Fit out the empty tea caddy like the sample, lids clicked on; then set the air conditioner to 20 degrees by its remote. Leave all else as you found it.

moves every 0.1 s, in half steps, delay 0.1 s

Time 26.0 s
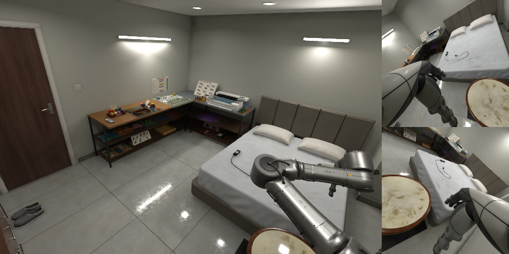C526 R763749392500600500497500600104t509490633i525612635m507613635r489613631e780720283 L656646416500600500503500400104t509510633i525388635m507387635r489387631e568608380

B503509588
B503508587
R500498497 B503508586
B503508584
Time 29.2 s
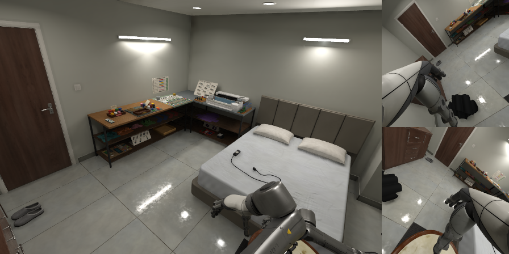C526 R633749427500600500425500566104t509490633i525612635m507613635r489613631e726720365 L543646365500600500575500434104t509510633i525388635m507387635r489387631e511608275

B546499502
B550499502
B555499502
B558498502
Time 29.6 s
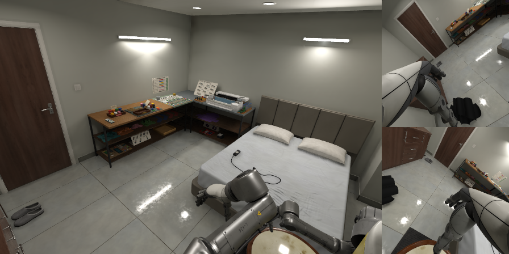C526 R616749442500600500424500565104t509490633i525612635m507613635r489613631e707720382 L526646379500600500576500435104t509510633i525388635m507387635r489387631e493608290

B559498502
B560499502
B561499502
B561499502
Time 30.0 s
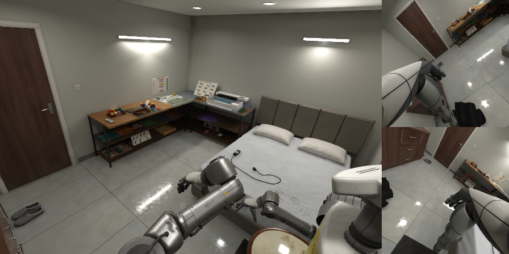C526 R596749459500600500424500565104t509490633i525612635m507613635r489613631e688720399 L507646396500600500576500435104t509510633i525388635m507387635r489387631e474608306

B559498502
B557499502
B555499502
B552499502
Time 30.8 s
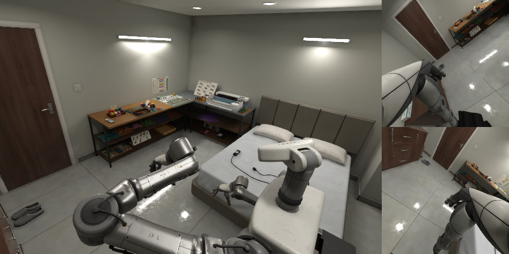C526 R563749487500600500423500564104t509490633i525612635m507613635r489613631e656720427 L474646422500600500577500436104t509510633i525388635m507387635r489387631e443608333

B525499501
B519500501
B511500500
B505500500
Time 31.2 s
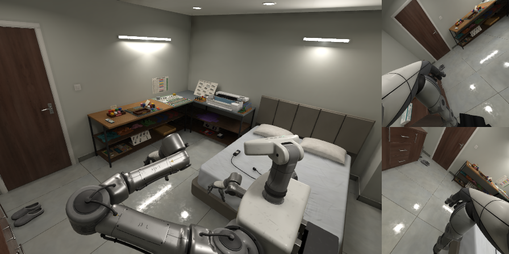C526 R557749492500600499423501564104t509490633i525612635m507613635r489613631e650720433 L468646428500600500577500436104t509510633i525388635m507387635r489387631e437608338

B503499500
B505497500
B509495500
B513493500
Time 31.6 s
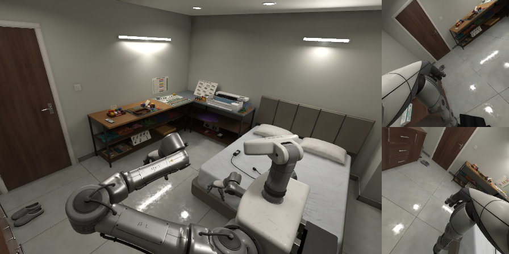C526 R557749493500600500423500564104t509490633i525612635m507613635r489613631e649720435 L468645429500600500577500436104t509510633i525388635m507387635r489387631e436608340

B518490500
B522488501
B526486501
B529485500
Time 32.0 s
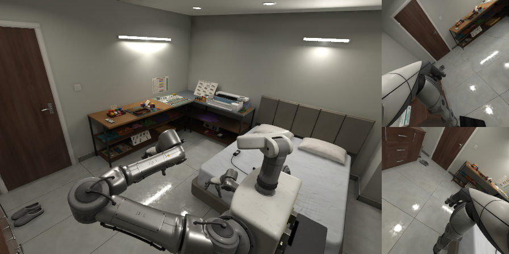C526 R552749502500600500423500564104t509490633i525612635m507613635r489613631e646720442 L464646437500600500577500436104t509510633i525388635m507387635r489387631e433608347

B532483500
B536481501
B540478501
B543477500
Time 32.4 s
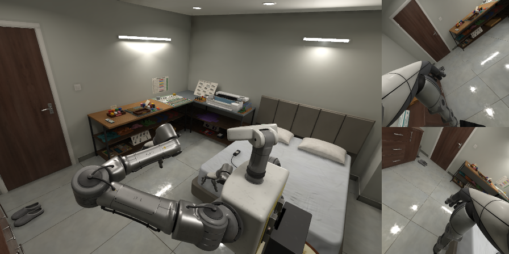C526 R546749518500600500423500564104t509490633i525612635m507613635r489613631e638720460 L457645453500600500577500436104t509510633i525388635m507387635r489387631e426608365

B545475500
B549474501
B551473501
B553471501
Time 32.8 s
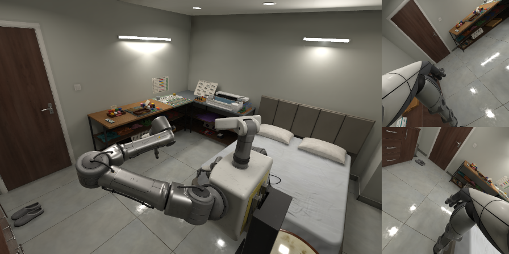C526 R537749540500600500423500564104t509490633i525612635m507613635r489613631e630720481 L448646475500600500577500436104t509510633i525388635m507387635r489387631e417608385

B556470501
B558469501
B560468500
B561467501
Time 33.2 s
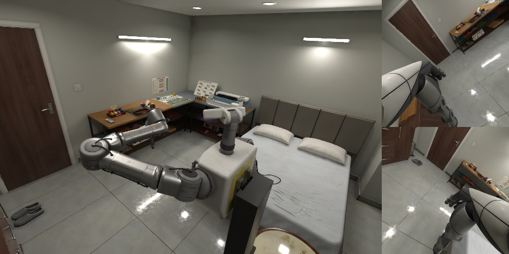C526 R526749565500600500423500563104t509490633i525612635m507613635r489613631e619720507 L438646499500600500577500437104t509510633i525388635m507387635r489387631e407608410

B562467501
B562466501
B563466501
B563466501
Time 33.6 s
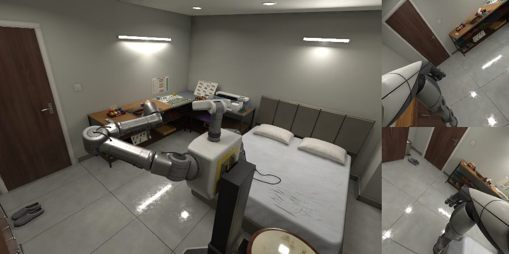C526 R515749592500600500422500563104t509490633i525612635m507613635r489613631e608720534 L426646527500600500577500437104t509510633i525388635m507387635r489387631e396608437

B564466501
B564466501
B564466501
B563466500
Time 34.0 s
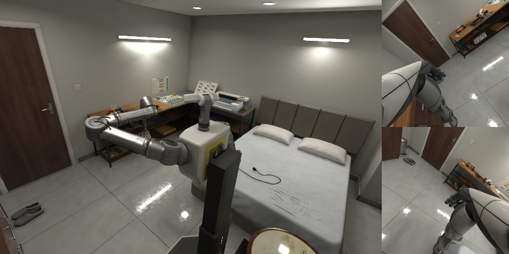C526 R504749616500600500422500563104t509490633i525612635m507613635r489613631e599720555 L416646551500600500578500437104t509510633i525388635m507387635r489387631e387608457

B562467500
B560467501
B559468501
B557469501
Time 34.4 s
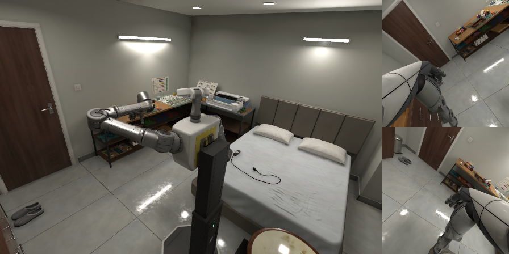C526 R491749646500600500422500563104t509490633i525612635m507613635r489613631e585720589 L403646581500600500578500437104t509510633i525388635m507387635r489387631e373608491

B556470501
B554471501
B552473501
B548474500
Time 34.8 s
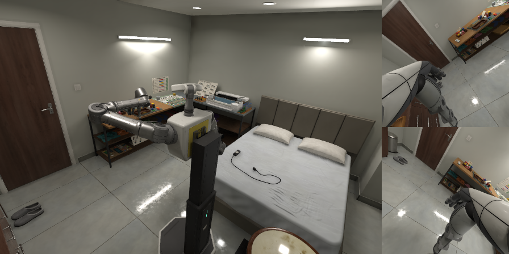C526 R482749667500600500422500563104t509490633i525612635m507613635r489613631e577720607 L394646601500600500578500437104t509510633i525388635m507387635r489387631e366608508

B545476500
B543477501
B540479501
B536480500
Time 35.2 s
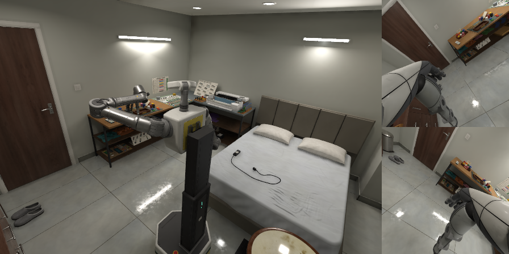C526 R474749687500600500422500562104t509490633i525612635m507613635r489613631e568720627 L386646620500600500578500437104t509510633i525388635m507387635r489387631e357608528

B532483500
B529485501
B525486501
B521488500
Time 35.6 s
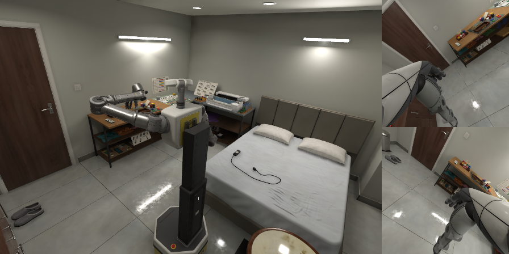C526 R467749700500600499422500562104t509490633i525612635m507613635r489613631e562720642 L380646634500600500578500438104t509510633i525388635m507387635r489387631e351608543

B517491500
B514493500
B510495500
hold
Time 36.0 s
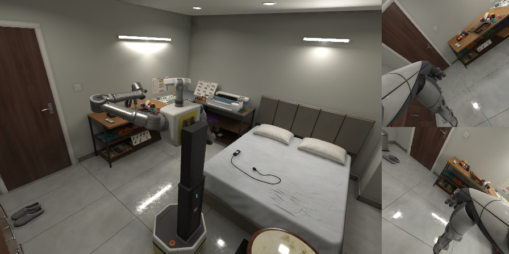C526 R464749708500600500422500562104t509490633i525612635m507613635r489613631e558720651 L377646642500600500578500438104t509510633i525388635m507387635r489387631e347608551

B502499500
B503498500
B507496500
B511494500
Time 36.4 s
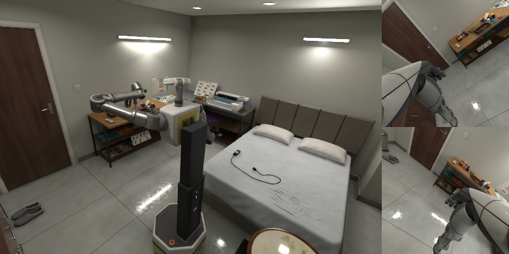C526 R464749709500600500422500562104t509490633i525612635m507613635r489613631e557720652 L376645642500600500578500438104t509510633i525388635m507387635r489387631e346608553

B515492500
B519491501
B523489501
B526487500
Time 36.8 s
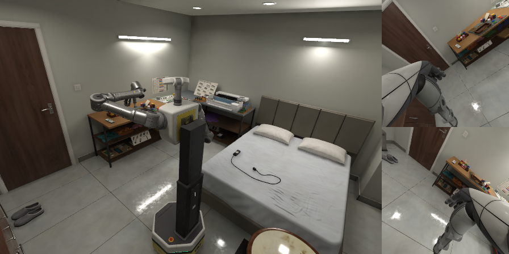C526 R460749717500600500422500562104t509490633i525612635m507613635r489613631e553720660 L372646651500600500578500438104t509510633i525388635m507387635r489387631e343608561

B530484500
B533483500
B537481501
B541480501
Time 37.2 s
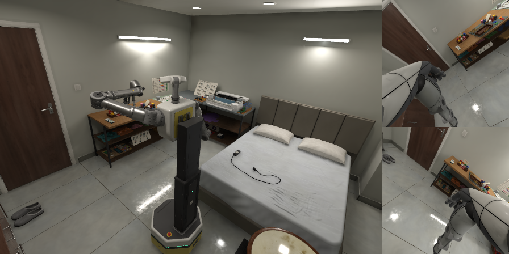C526 R454749731500600500422500562104t509490633i525612635m507613635r489613631e547720674 L366646664500600500578500438104t509510633i525388635m507387635r489387631e336608575

B544478501
B546476500
B549475500
B552474501
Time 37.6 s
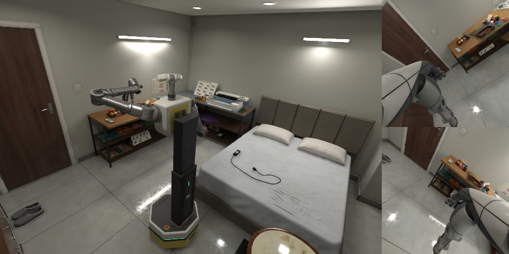C526 R445749748500600500422500562104t509490633i525612635m507613635r489613631e541720689 L358646681500600500578500438104t509510633i525388635m507387635r489387631e330608589

B554473501
B556472501
B558470500
B560469501
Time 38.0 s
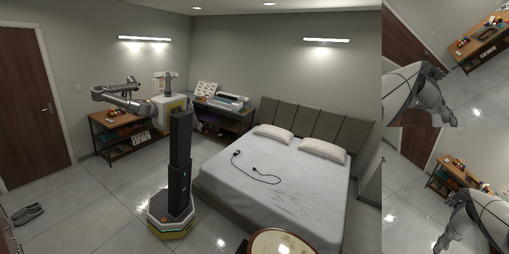C526 R434749771500600500421500562104t509490633i525612635m507613635r489613631e530720711 L347646704500600500578500438104t509510633i525388635m507387635r489387631e319608611

B561469501
B562469501
B563468500
B564468501
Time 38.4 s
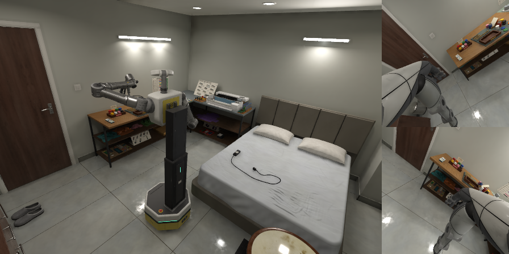C526 R422749797500600500421500562104t509490633i525612635m507613635r489613631e518720737 L335646730500600500579500438104t509510633i525388635m507387635r489387631e308608636

B564467501
B564467501
B565467501
B564468501
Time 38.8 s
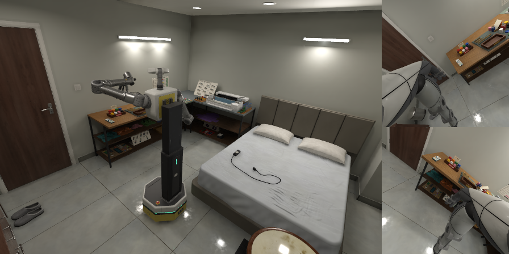C526 R408749827500600500421500562104t509490633i525612635m507613635r489613631e502720771 L321646760500600500579500438104t509510633i525388635m507387635r489387631e292608670

B563468500
B562468500
B562469501
B560470501
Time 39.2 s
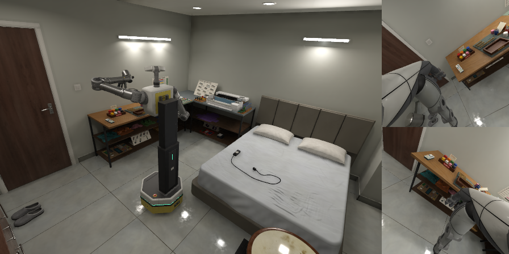C526 R395749854500600500421500561104t509490633i525612635m507613635r489613631e489720798 L308646787500600500579500439104t509510633i525388635m507387635r489387631e279608696

B558471501
B557471501
B555472501
B552473500
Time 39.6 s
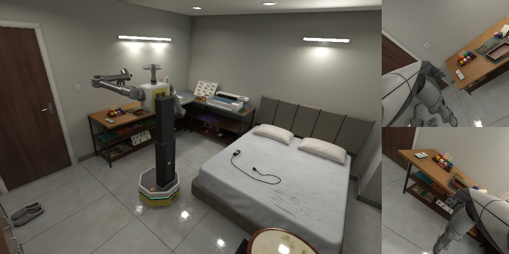C526 R383749878500600500421500561104t509490633i525612635m507613635r489613631e478720822 L296646810500600500579500439104t509510633i525388635m507387635r489387631e268608720

B550475500
B547476501
B544478501
B542479501
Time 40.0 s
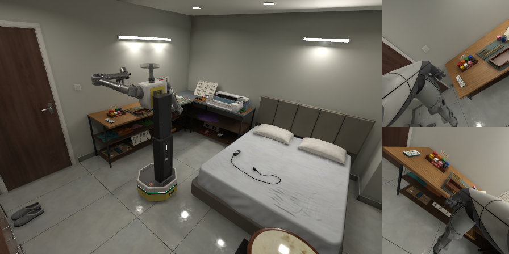C526 R373749898500600500421500561104t509490633i525612635m507613635r489613631e468720843 L287646831500600500579500439104t509510633i525388635m507387635r489387631e259608740

B538481500
B535482500
B531484500
B528486501
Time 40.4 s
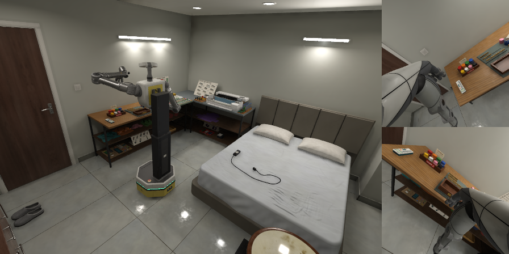C526 R366749913500600500421500561104t509490633i525612635m507613635r489613631e461720858 L280646846500600500579500439104t509510633i525388635m507387635r489387631e251608755

B524488500
B520490500
B516491500
B512493500
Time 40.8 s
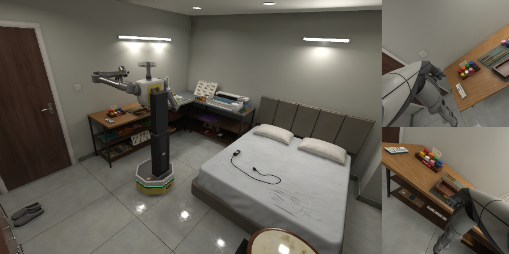C526 R362749922500600500421500561104t509490633i525612635m507613635r489613631e457720866 L275646854500600500579500439104t509510633i525388635m507387635r489387631e247608763

B509496500
hold
hold
hold
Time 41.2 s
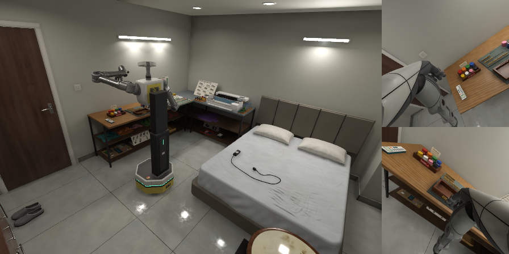C526 R360749924500600500421500561104t509490633i525612635m507613635r489613631e456720869 L274646857500600500579500439104t509510633i525388635m507387635r489387631e246608766

hold
hold
hold
R500500500
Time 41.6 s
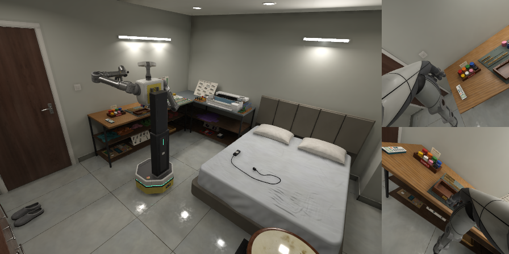C526 R361749924500600500421500561104t509490633i525612635m507613635r489613631e455720869 L274646856500600500579500439104t509510633i525388635m507387635r489387631e246608766

R500508497e497510502 L500508497e500512500
R502524496e498526501 L502524496e500528500
R502540496e497540500 L502542496e498544501
R502550499e496544498 L502552496e498550501
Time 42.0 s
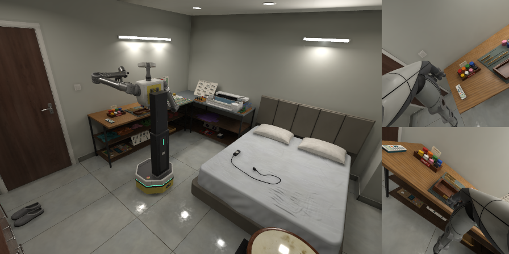C526 R361754924500600500421500561104t509490633i525612635m507613635r489613631e455725868 L274651856500600500579500439104t509510633i525388635m507387635r489387631e246613766

R500550500e497544500 L500550497e498550501
R500544497e497544502 L500542497e500546500
R500540497e497544502 L503540498e500544500
R502540499e497544502 L503540498e500544500
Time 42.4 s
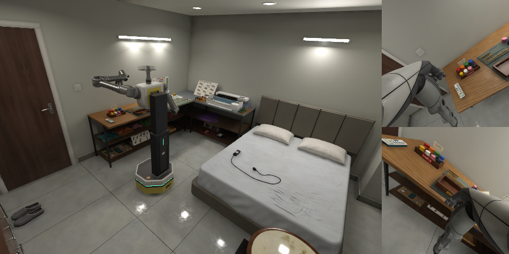C526 R361764924500600500421500561104t509490633i525612635m507613635r489613631e455734868 L274661856500600500579500439104t509510633i525388635m507387635r489387631e246622766

R502538499e497544502 L502538496e500544500
R500530497e498542507 L500530497e500540500
R500516497e496530508 L500516497e503524500
hold
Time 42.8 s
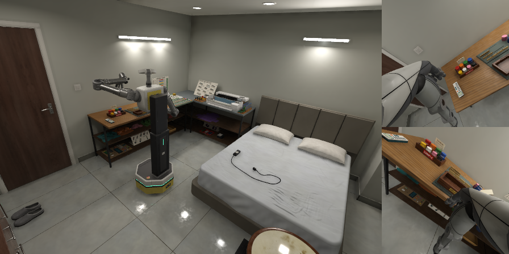C526 R360771924500600500421500561104t509490633i525612635m507613635r489613631e455742869 L274667856500600500579500439104t509510633i525388635m507387635r489387631e246630766

hold
hold
hold
R499494498 L493520480500506500500
